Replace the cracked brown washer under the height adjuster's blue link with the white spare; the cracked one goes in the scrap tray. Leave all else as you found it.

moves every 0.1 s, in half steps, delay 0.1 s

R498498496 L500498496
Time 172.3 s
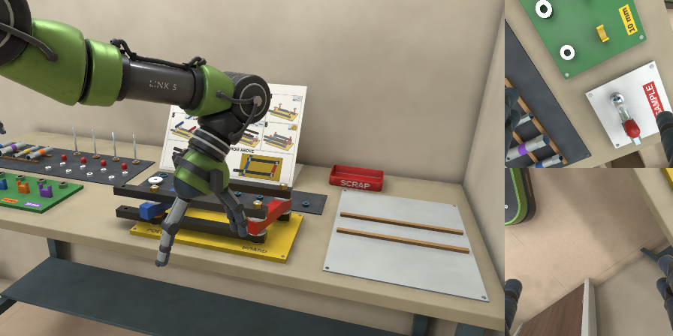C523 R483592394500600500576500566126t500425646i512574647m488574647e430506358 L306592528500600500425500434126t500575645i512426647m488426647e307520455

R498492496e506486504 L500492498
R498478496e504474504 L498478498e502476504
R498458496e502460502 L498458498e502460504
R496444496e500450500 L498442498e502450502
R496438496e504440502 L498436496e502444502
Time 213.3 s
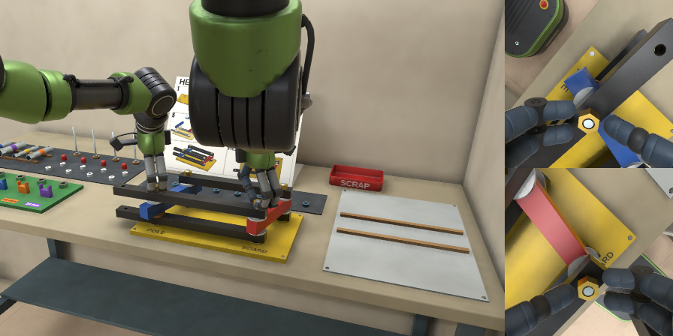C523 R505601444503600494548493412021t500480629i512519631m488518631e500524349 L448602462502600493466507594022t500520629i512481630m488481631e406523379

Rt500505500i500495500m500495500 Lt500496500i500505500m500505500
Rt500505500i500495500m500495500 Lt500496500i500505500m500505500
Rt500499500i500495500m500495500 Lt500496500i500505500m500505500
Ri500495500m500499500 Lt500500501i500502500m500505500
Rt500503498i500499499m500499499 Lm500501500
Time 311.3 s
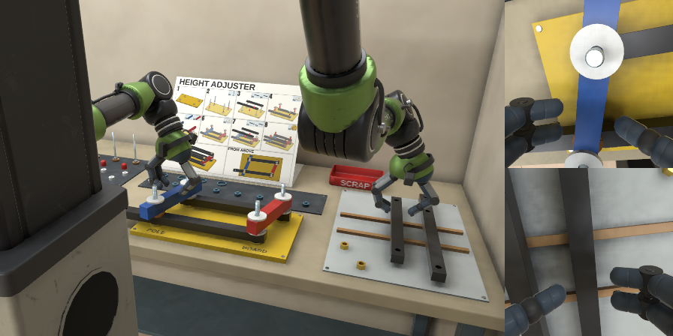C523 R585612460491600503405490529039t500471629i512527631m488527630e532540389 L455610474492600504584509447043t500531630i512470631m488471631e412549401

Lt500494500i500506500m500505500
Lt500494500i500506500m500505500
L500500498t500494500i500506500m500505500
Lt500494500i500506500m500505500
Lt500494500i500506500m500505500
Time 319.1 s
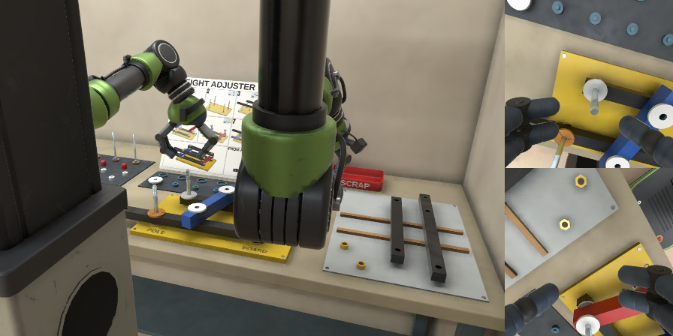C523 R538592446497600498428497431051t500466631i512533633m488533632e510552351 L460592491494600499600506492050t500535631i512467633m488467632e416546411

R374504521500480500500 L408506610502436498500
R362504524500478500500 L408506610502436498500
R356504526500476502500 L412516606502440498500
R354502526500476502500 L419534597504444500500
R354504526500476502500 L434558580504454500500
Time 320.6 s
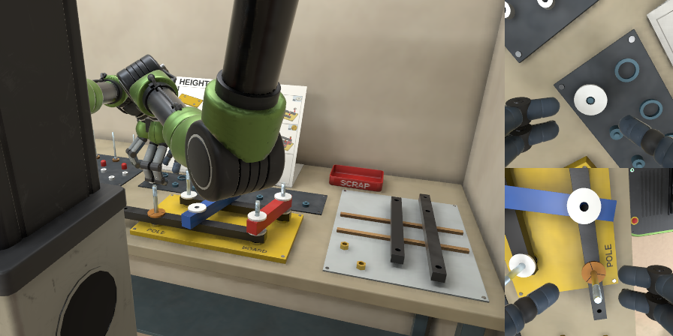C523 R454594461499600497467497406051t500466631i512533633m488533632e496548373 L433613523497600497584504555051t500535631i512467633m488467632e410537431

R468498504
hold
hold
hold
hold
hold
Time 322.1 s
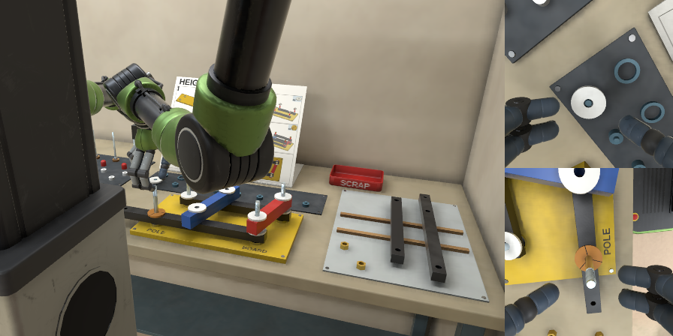C523 R448600462499600497471497404051t500466631i512533633m488533632e492546376 L434616523497600498584503555051t500535631i512467633m488467632e410537432

R502584496 L502538498
R502566496 L502530498502500500500
R502550496 L502524498
R500530496 L500514496
R500514496 L500506496
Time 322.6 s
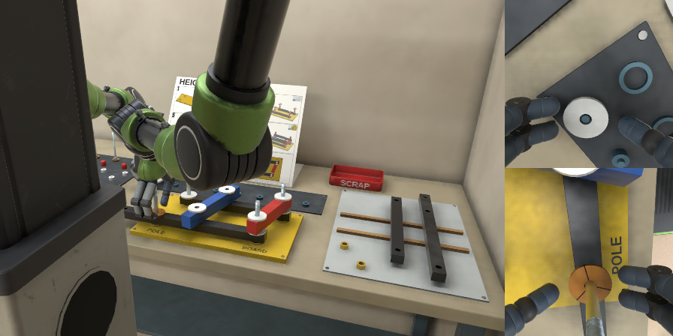C523 R448617462499600496471496404051t500466631i512533633m488533632e492546376 L434624523497600498584503555051t500535631i512467633m488467632e411534435

hold
Rt500504498i500496498m500496498 Lt500495499i500504498m500504498
Rt500505498i500495498m500495498 Li500505498m500505498
Lt500495499
Rt500505500i500495500m500495500 Lt500496499i500504499m500505499
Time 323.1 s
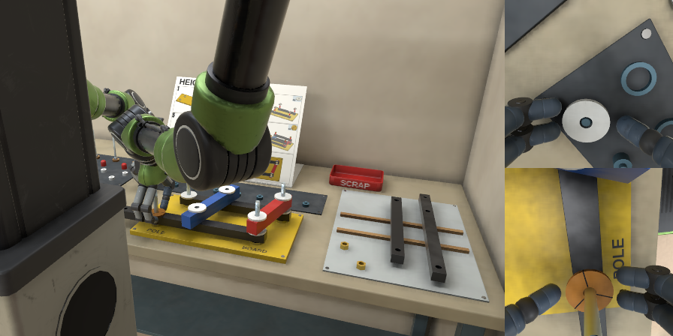C523 R448619462499600497471496404045t500468630i512530631m488530631e492546376 L434625523497600499584503555045t500531630i512470631m488470631e411534435

Rt500505500i500495500m500495500 Lt500494500i500505500m500505500
Rt500505500i500495500m500495500 Lt500495500i500505500m500505500
Rt500505500i500495500m500495500 Lt500495500i500505500m500505500
Rt500500499i500495500m500500501 Lt500500499i500502500m500500501
Rt500502498i500499499m500499499 Lt500497498i500501499m500501499
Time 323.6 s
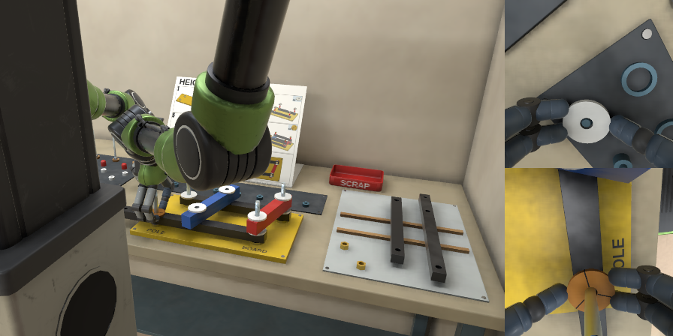C523 R448619462499600497471496404033t500474630i512524631m488524631e492546376 L434625523497600499584503555033t500525630i512475631m488475631e411534435

Rt500505497i500498498m500497498 Lt500495497i500502498m500503498
Rt500506498i500498498m500496498 Lt500493497i500504498m500504498
Rt500504499m500497499
Rt500504499 L502496498m500504499
R502494498 L502492498t500495499
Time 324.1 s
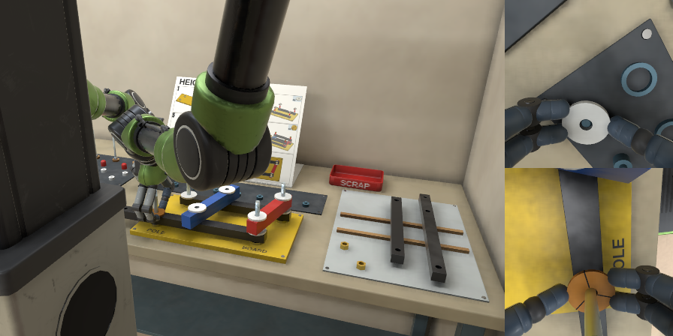C523 R448619462499600497471496404032t500475629i512524630m488524630e492546376 L434625523497600499584503555031t500524628i512476630m488475630e411534435

R502486498 L502486498
R502472498 L500470496m500505498
R500458496i500497499 L500456496
R500446496 L500448496
R500442498 L500450496
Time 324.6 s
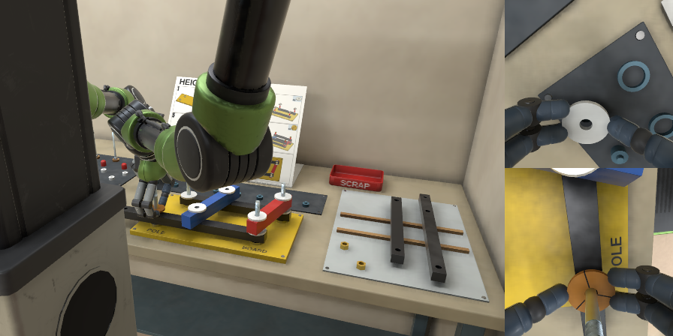C523 R448615462499600497471496404032t500475629i512524630m488524630e492546376 L434621523497600499584503555031t500524629i512476630m488475630e411536433

R502440498t500505498 L502464496
R502440498m500496499
R502440498
R500442498i500496499
R500446498
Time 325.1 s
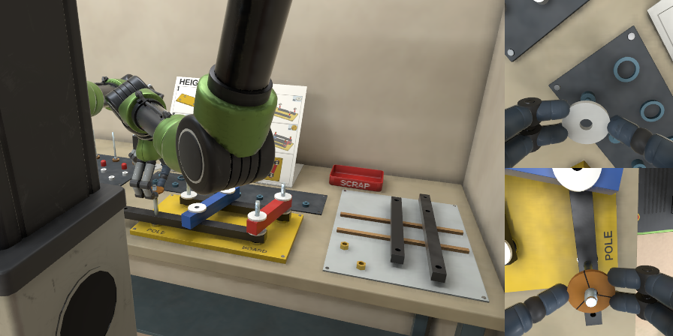C523 R448603462499600497471497404032t500475629i512524630m488524630e493547375 L434615523497600499584503555031t500524629i512476630m488476630e410537431

R500452498t500505498
R500466498m500496498
hold
hold
R502496498 L500498498
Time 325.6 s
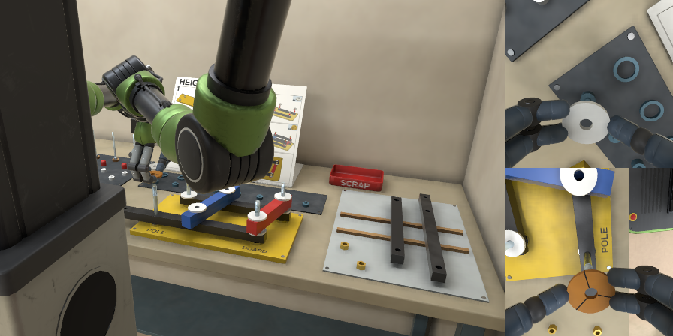C523 R448595462499600497471496404032t500475629i512523630m488524630e492546375 L434615523497600499584503555031t500524629i512476630m488476630e410537431

hold
hold
hold
R526498500500508500500
R554498502502518502500 L502494498
R588498506504532504500 L502474498500498500500
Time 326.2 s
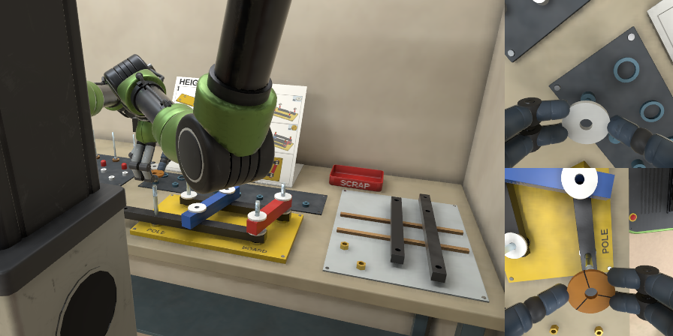C523 R450595462499600497469496405032t500475629i512523630m488524630e492546375 L434615523497600499584503555031t500524629i512476630m488476630e410537431

R614498508506540504500 L502450498500496500500
R630496509508546505500 L502420494500492500500
R638496510508550505500 L503400486500488500500
R642496510508552505500 L506392468500486502500
R644496510508552503500 L512396447500484502500
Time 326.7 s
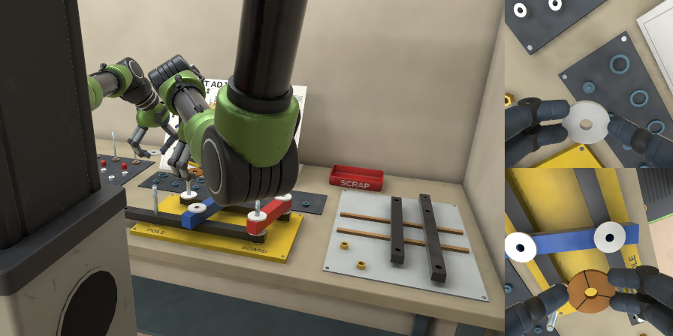C523 R471594464495600501446498416032t500475629i512523630m488524630e500549371 L434604523498600499582503558031t500524629i512476630m488476630e410539428

R644496510508552503500 L518420417498484502500
R644496510508552503500 L524444393498484500500
R642496512510552501500 L529470378498484500500
R642496512510552501500 L529486370498484500500
R642496510510552499500 L529496368498486500500
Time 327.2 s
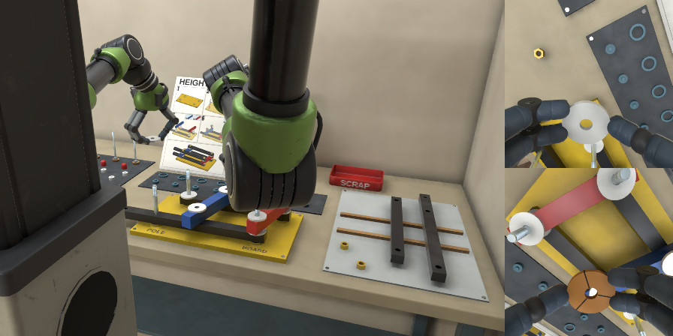C523 R503594468494599510417500445032t500475629i512523630m488524630e506550368 L439589504497600498574503567031t500524629i512476630m488476630e410546412

R644498510510552499500 L529498368498486500500
R644502510508550499500 L527500368498486500500
R642508512508550501500 L527500370500486500500
R640516512508550501500 L527500378500488500500
R638524512510550501500 L524498389500488500500
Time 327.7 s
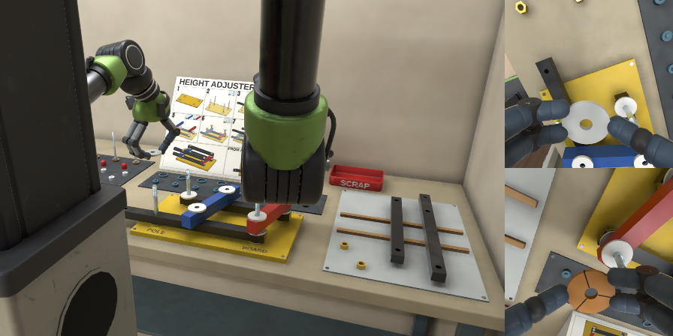C523 R532594471498598517402502478032t500475629i512523630m488524630e511549371 L445589477498600498567503574031t500524629i512476630m488476630e406551388

R632528511510548501500 L518498411
R620528510508544501500 L513500433498494500500
R596524507506536500500 L507500460498496500500
R572518505504526498500 L503500480
R542510503504516498500
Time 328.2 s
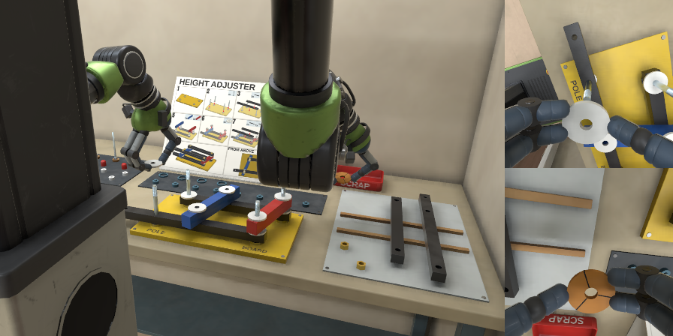C523 R557600473503597523400501509032t500475629i512523630m488524630e517547378 L448589462497600498563503578031t500524629i512476630m488476630e401551375

R520504499502508498500
hold
hold
hold
hold
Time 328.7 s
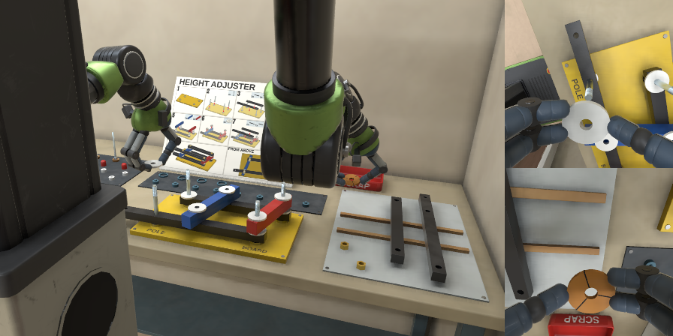C523 R561601473505597523401501514032t500475629i512523630m488524630e518547379 L448589462498600497562504578031t500524629i512476630m488476630e401551374

hold
hold
R498498500 L498500498
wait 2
B503500500
B511500500
B523500500
B534500500
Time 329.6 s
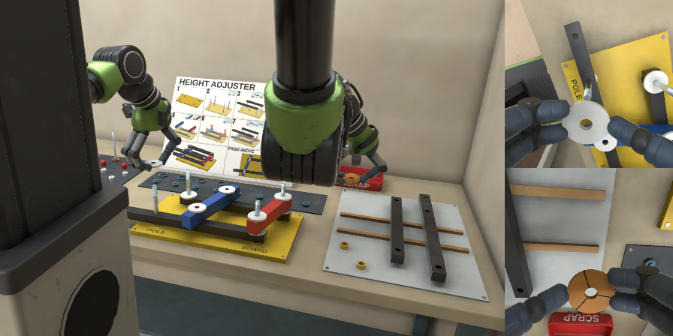C523 R561600475505597524401501514032t500475629i512523630m488524630e519546382 L448588463498600497562503578031t500524629i512476630m488476630e401551376

R501504508 B542499501
B548499501
B551500500
B550500500
B546499501
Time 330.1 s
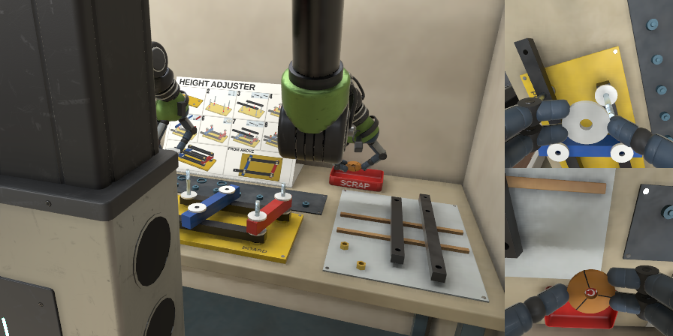C523 R568601498505597523401501514032t500475629i512523630m488524630e525546404 L455589486498600497562504578031t500524629i512476630m488476630e408551398

B540499501
B531500500
B519500500
L498498494 B508500500
hold
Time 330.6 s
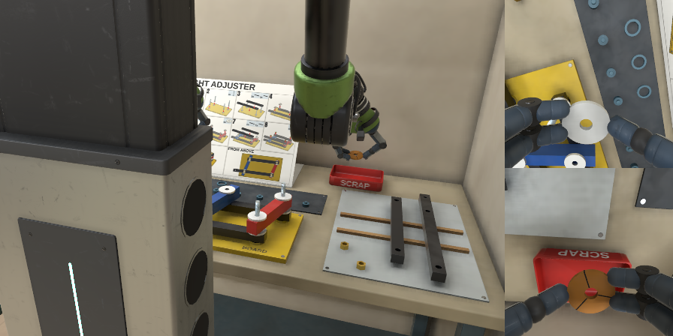C523 R574601517504597523401501514032t500475629i512523630m488524630e531547422 L461589505497600497562504578031t500524629i512476630m488476630e413551416

hold
hold
hold
hold
L500500502
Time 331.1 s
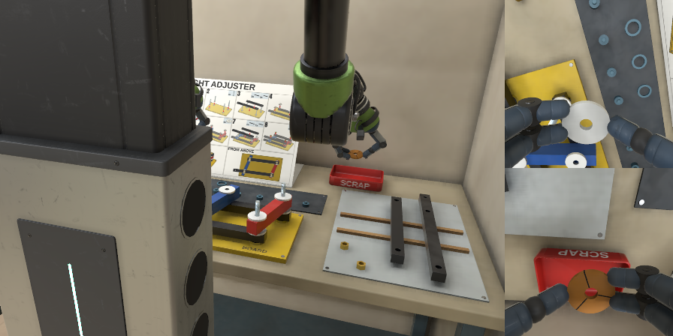C523 R573601516505597524401501514032t500475629i512523630m488524630e531546423 L461589504498600497562504578031t500524629i512476630m488476630e414551417

hold
hold
R505506512
R514520535
R526536560
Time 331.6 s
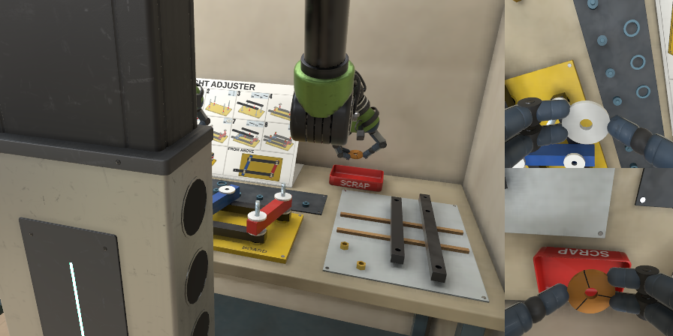C523 R573601517505597523401501514032t500475629i512523630m488524630e531546423 L461589505498600497562504578031t500524629i512476630m488476630e414551417

R531548574
R531560572
R526568558
R516572533502498500500
R507568515
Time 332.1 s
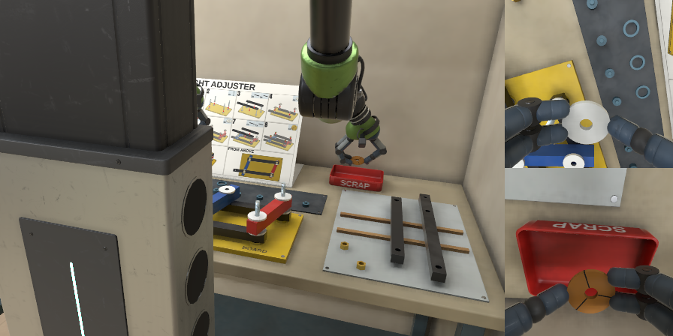C523 R579612531504597523401501514032t500475629i512523630m488524630e536538439 L461589505498600497562504578031t500524629i512476630m488476630e414551417

R502560502
R500546500t500503499m500497499
R498530498500500500500t500501500i500499500m500499500
Rt500499500i500501500m500501500
Rt500498500i500502500m500502500
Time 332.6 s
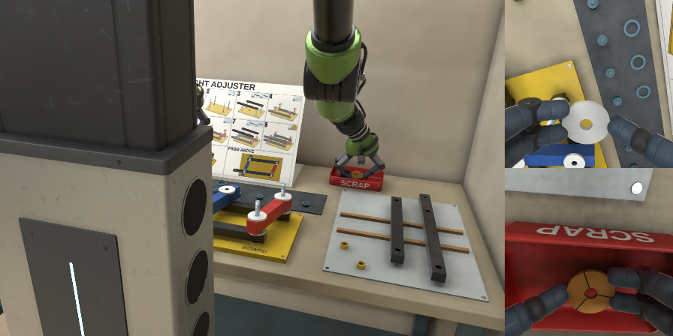C523 R580623533504597524401501513032t500475629i512523630m488524630e539533447 L461589505498600497562504578031t500524629i512476630m488476630e414551417

Rt500497500i500504500m500504500
Rt500496500i500505500m500504500
Rt500495500i500506500m500505500
Rm500504500
hold
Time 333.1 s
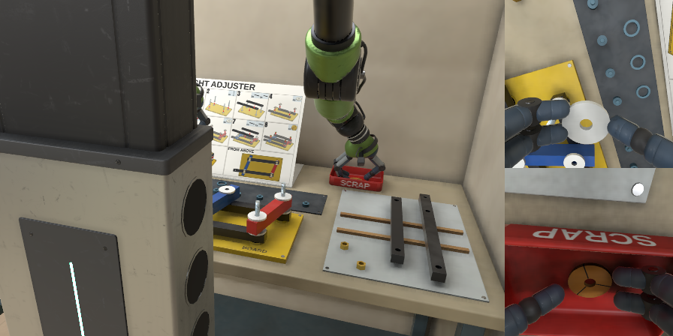C523 R580624533504597524401501513042t500470629i512529631m488529630e539533447 L461589505498600497562504578031t500524629i512476630m488476630e414551417

hold
R500494498t500499500
R500476498
R500452496t500501500
R497426490t500503499i500498499m500498500
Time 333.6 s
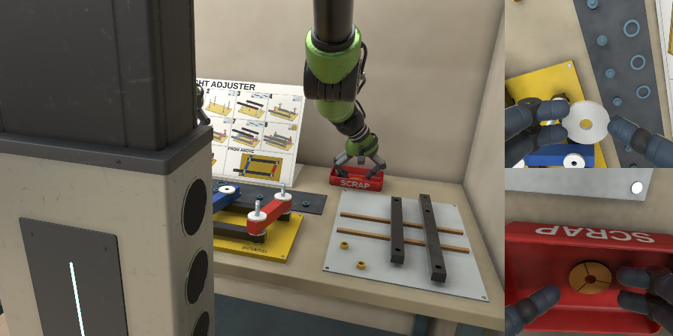C523 R580622533504597524401501513047t500467629i512531631m488531630e538533446 L461589505498600497562504578031t500524629i512476630m488476630e414551417

R493410479t500502500i500498500
R485414457t500502500i500498500
R480428438t500500501 Li500503500m500506497
R478450436
R484466447
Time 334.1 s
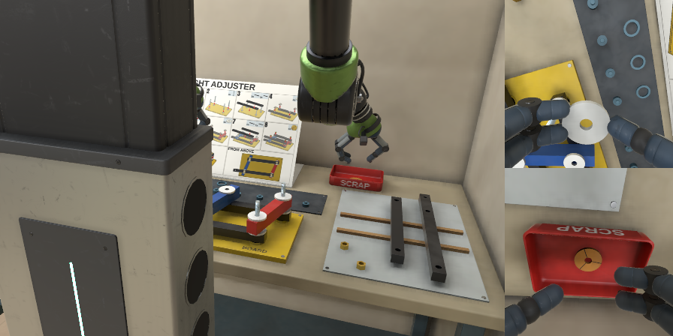C523 R578607527504597524401501513043t500470630i512529630m488530630e535541435 L461589505498600497562504578031t500524629i512476630m488476630e414551417

R488482465
hold
Ri500501500
hold
hold
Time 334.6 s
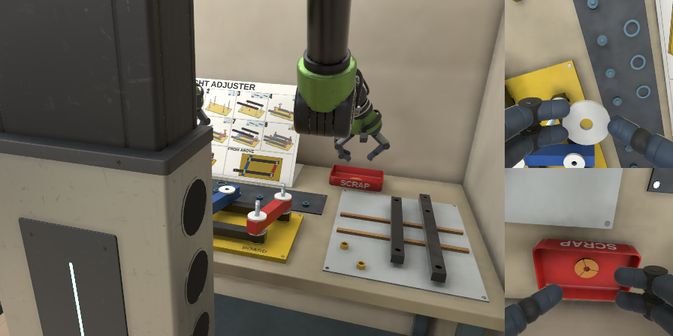C523 R576604521504597524401501513044t500469630i512530630m488529630e533545427 L461589505498600497562504578031t500524629i512476631m488476629e414551417

hold
B496500500
B486500500
B472501500
B458501500
Li500503499m500505499 B448501500
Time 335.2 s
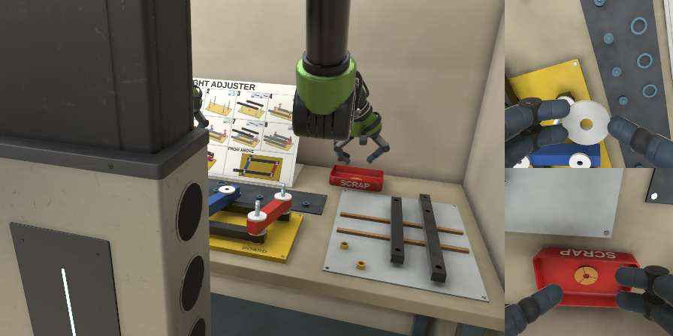C523 R575605517504597523401501513044t500469630i512530630m488529630e531545421 L459589500497600497562504578031t500524629i512476631m488476629e412551411

B442502500
B442502500
B447501499
B456501499
B468501500
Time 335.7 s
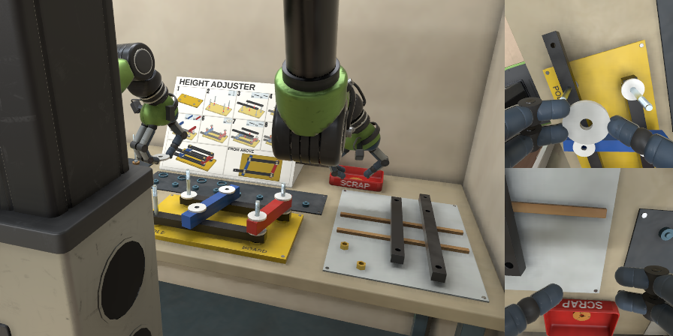C523 R565603486504597524401501513044t500469630i512530630m488529630e522545393 L450588470498600498562503578031t500524629i512476631m488476630e403551383

B483500500
hold
hold
hold
hold
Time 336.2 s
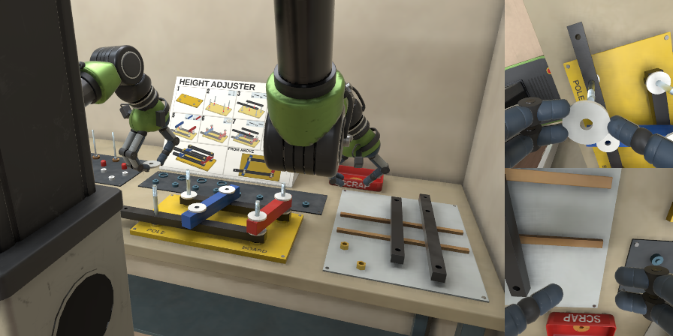C523 R563603478504597524401501513044t500469630i512530630m488529630e519545385 L447589462498600497562503578031t500524629i512476631m488476630e400551375

hold
hold
hold
hold
hold
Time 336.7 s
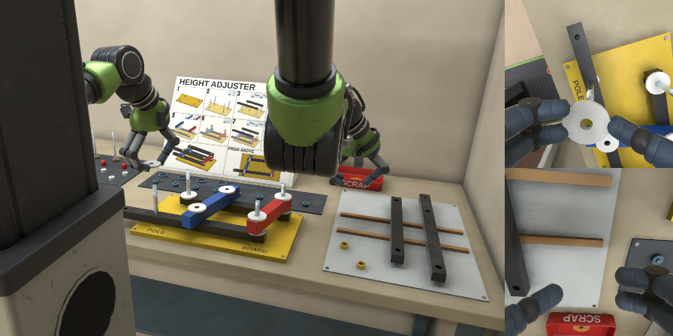C523 R563603478504597524401501513044t500469630i512530630m488529630e519545384 L447589462498600497562504578031t500524629i512476631m488476630e400551374

hold
hold
hold
R513502487496502502500 L500522496500498500500
R528506476492506505500 L502544496
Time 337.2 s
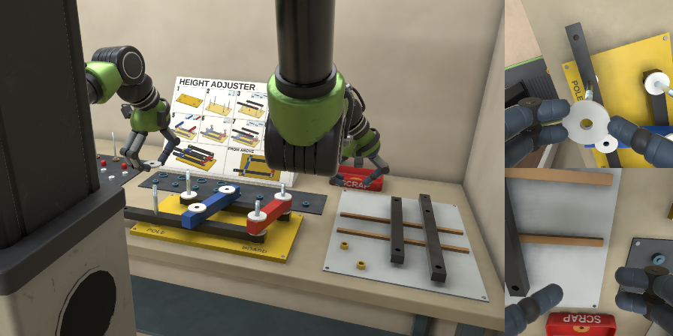C523 R563604478504597524401501513044t500469630i512530630m488529630e519545384 L448589462498600497562504578031t500524629i512476631m488476630e400551374

R547512463487510509500 L502558496500496500500
R560516452485512511500 L502556496
R568518445483512513500 L500544496
R570520441481514513500 L498532496
R568518443481514513500 L498524498
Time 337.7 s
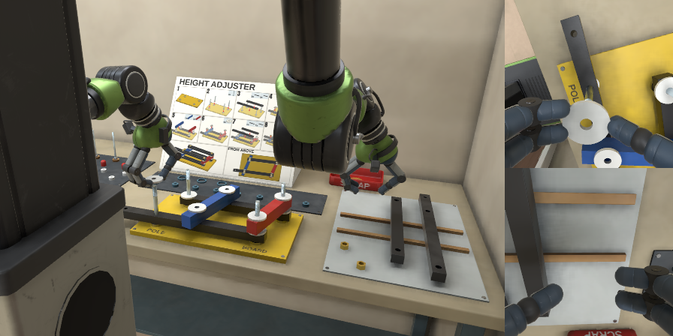C523 R571606472500599516402497518044t500469630i512530630m488529630e523544386 L448598462498600497561504579031t500524629i512476631m488476630e399551373

R562518446483514513500 L498522498
R551514455485510511500
R538510467489508507500
R521504479494504504500
hold
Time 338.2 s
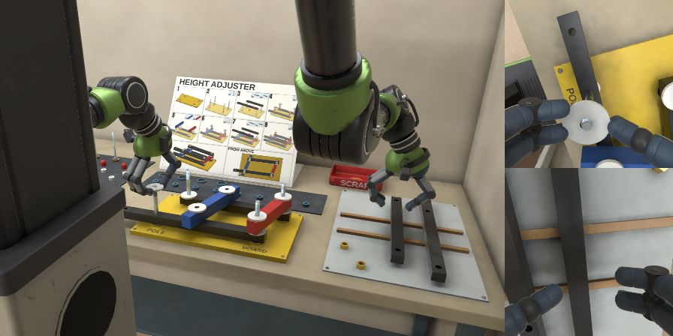C523 R584610462492600505404491528044t500469630i512530630m488529630e531541388 L448603462498600497561504579031t500524629i512476631m488476630e399551373

hold
R500498498
hold
hold
L500524498t500496498i500504498m500505498
L500546498500498500500
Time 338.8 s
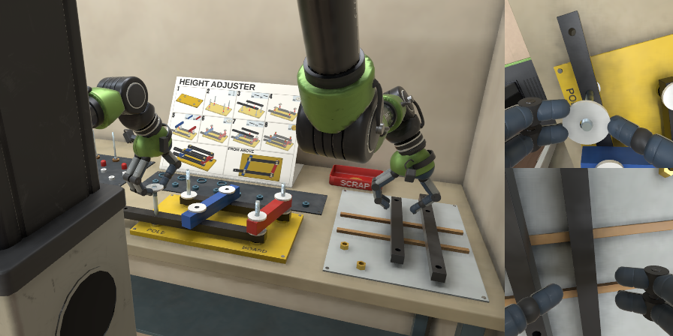C523 R586611460491600503405491529044t500469630i512530630m488529630e531541389 L448603462498600497561504579031t500524629i512476631m488476630e399551372

L498564498
L498566500
L498558500500498498500
L500548498
L500530498
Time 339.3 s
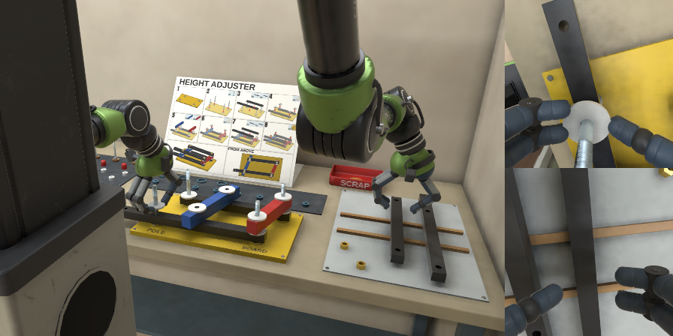C523 R586611460491600503405491529044t500469630i512530630m488529630e531541389 L448615462498600497560504580031t500525629i512477630m488476630e399551373

hold
L498504498502500500500
hold
hold
hold
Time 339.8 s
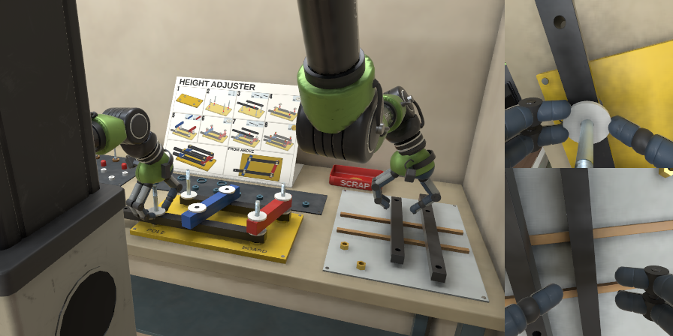C523 R586611460491600503405491529044t500469630i512530630m488529630e531540389 L448618462498600497560503580031t500525629i512477629m488476630e399551373

Lt500497499i500501500m500502499
Lt500499500i500501500m500501500
Lt500502500i500499500m500498500
Lt500503500i500497500m500497500
Lt500504499i500495500m500496500
Lt500508502i500491503m500492503
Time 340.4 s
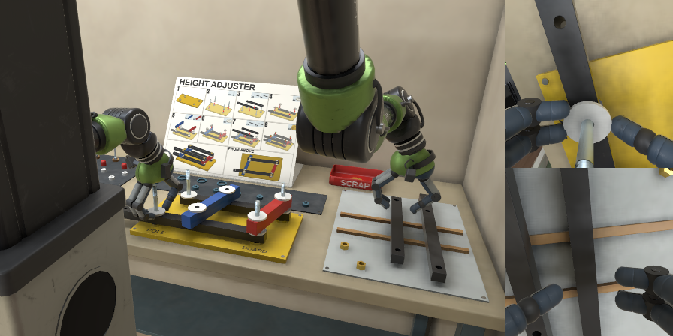C523 R586611460491600503405491529044t500469630i512530630m488529630e531540389 L448618462498600497560503580035t500528630i512476629m488474630e399551373

Li500491503m500494502
Lt500504502i500494503m500495502
Li500498501
hold
L500486500
L500462500
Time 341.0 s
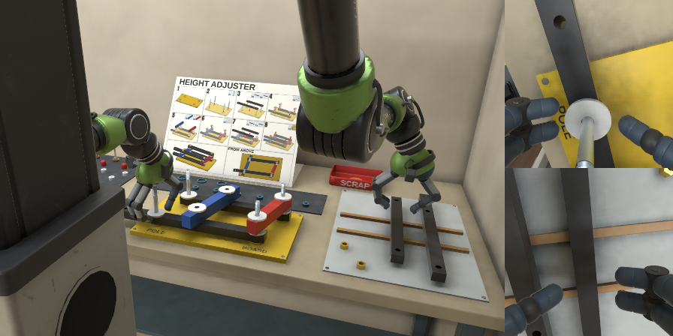C523 R586611460491600503405491529044t500469630i512530630m488529630e531541389 L448618462498600497560503580050t500534632i512467632m488467632e399551373

L500432500
L498404498
L498392498
L502396498500504500500
L510418499498516502500t500499500i500501500m500501500
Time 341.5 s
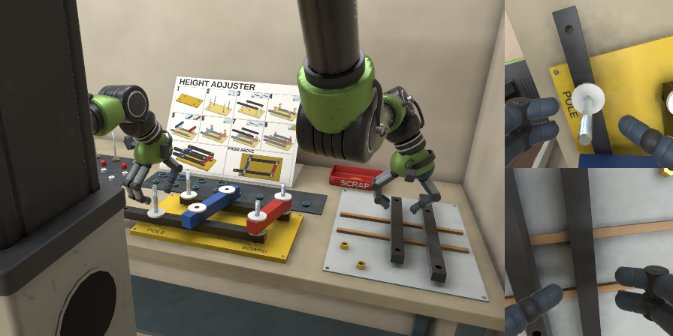C523 R586611460491600503405491529044t500469630i512530630m488529630e531541389 L448604462498600498560503580050t500534632i512467632m488467632e399551372

L522446502498532502500t500497499i500503499m500502499
L538470505498554502500t500499500i500501500m500501500
L554488506498576502500t500498499i500502499m500502499
L568498509498592502500t500496498i500503499m500503499
L574504509498604502500t500495498i500504499m500504499
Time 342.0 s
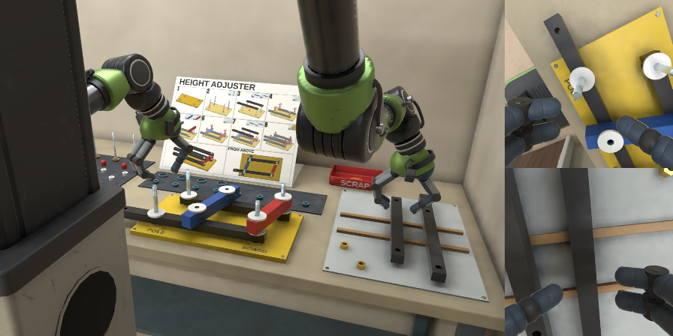C523 R586611460491600503405491529044t500469630i512530630m488529630e531540389 L454593463496600498578505562047t500533631i512468632m488468632e402552378

L578506509498608502500t500500499i500501499m500501499
L580506510498610502500
L578504509500606502500t500502500
L574502509500602502500
L562502506500588500500
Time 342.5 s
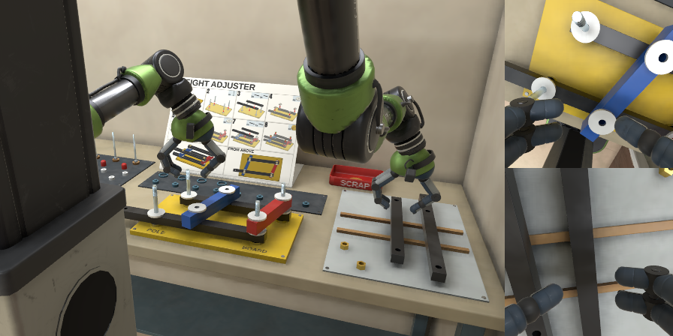C523 R586611460491600503405491529044t500469630i512530630m488529630e531541389 L468594465492600500600508499043t500531629i512471631m488470631e411551393

L548502505500568500500
L532500502500544500500
L516500501500524500500
hold
L500498498
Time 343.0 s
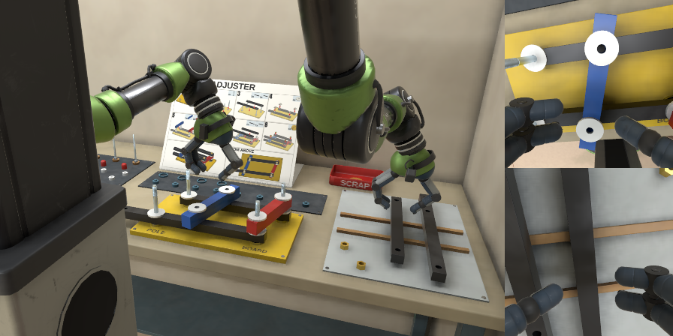C523 R586611460491600503405491529044t500469630i512530630m488529630e531541389 L479595466492600505585509448043t500531629i512470631m488470631e418548402

hold
hold
hold
L498518500
L498536500
L498560500
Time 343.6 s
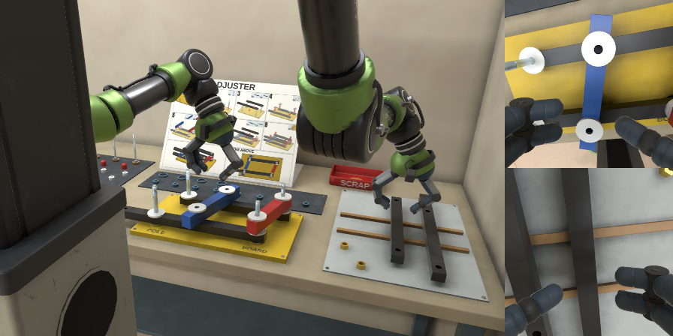C523 R586611460491600503405491529044t500469630i512530630m488529630e531541389 L479596466493600505584509447043t500531629i512470631m488470631e419548403

L500572500
L500572500
L500564500
L498552500
L498540498
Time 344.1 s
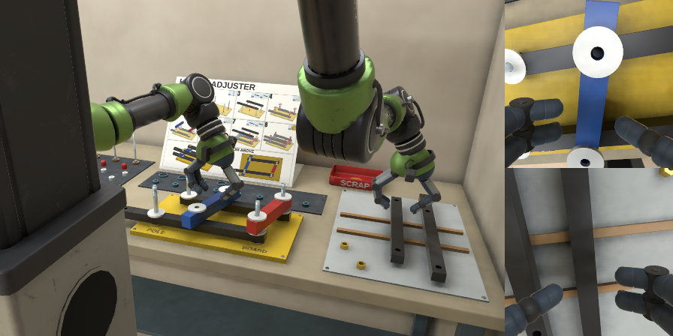C523 R586611460491600503405491529044t500469630i512530630m488529630e531541389 L480609467492600504584509447043t500531629i512470631m488470631e419548403

L498524498
hold
hold
Lt500496500i500504500m500504500
Lt500495500i500505500m500505500
